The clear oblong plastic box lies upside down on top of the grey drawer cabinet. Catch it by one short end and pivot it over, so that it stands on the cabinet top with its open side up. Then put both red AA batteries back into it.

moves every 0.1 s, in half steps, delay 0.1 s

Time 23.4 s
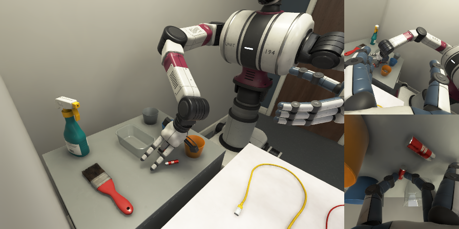C532 R497616375465591524445500416011t500484646i523600632m500513647r477601630e500529431 L571538343417509556548459577126t500576645i523426647m500426647r477426647e691521341

Ri500494505m500486494r500492506
Ri500495504m500488495r500493506
Ri500497502r500493505
Rt500507497i500497502m500491496r500493504
R500500500t500506498m500492498r500494504
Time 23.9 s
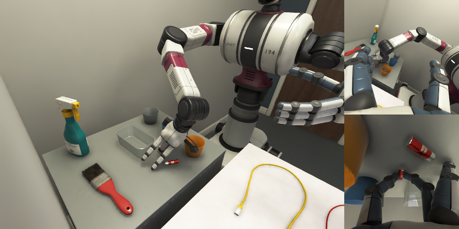C532 R497616375465591523445500416009t500484645i523592638m500511646r477593637e500529431 L571538343417509556548459577126t500576645i523426647m500426647r477426647e691521341

R500490500i500498501m500493498r500495503
R501474498t500504499i500499500m500495499r500495503
R502456501499502502500t500503499i500501499m500496498r500499500
R503442503499506504500i500501499r500502499
R503440510496514505500m500495498r500504497e487468512
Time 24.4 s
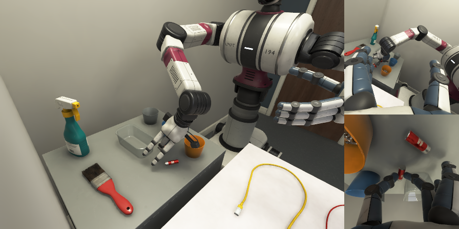C532 R498609375464590523444499417010t500484645i523589639m500511647r477585642e499526432 L571538343417509556548459577126t500576645i523426647m500426647r477426647e691521341

R503444516495522507500r500504497
R500448523493528508500
R500452525492532510500
R496456524492534512500
R492462523493534513500
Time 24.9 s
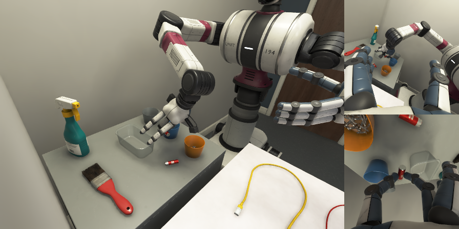C532 R498595380463589526427489432010t500484645i523590639m500512646r477589639e495517436 L571538343417509556548459577126t500576645i523426647m500426647r477426647e691520341

R485472518492534512500
R478482514492532512500
R473490510491532514500
R471494509491532514500
R471494509491532514500
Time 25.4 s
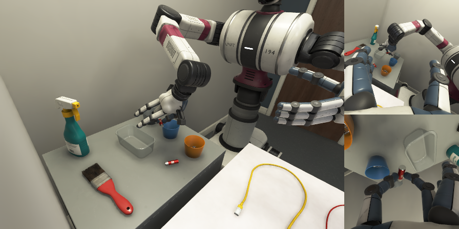C532 R493589384461587530412475459010t500484645i523590639m500512646r477590638e493512438 L571538343417509556548459577126t500576645i523426647m500426647r477426647e691520341

R471494509491532514500i500501499r500501500
R471494509491532514500
R471494509491532514500
R471494509490532516500
R471494509490532516500
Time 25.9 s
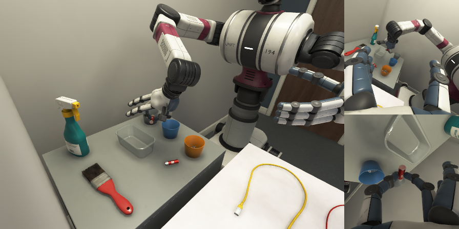C532 R485588387460585534408462489010t500484645i523590638m500512646r477591638e492512440 L570538343417509556548459577126t500576645i523426647m500426647r477426647e691520341

R466498505490530516500
R461508503490530516500
R454520499490532516500
R449528495488530517500
R448532492488528517500
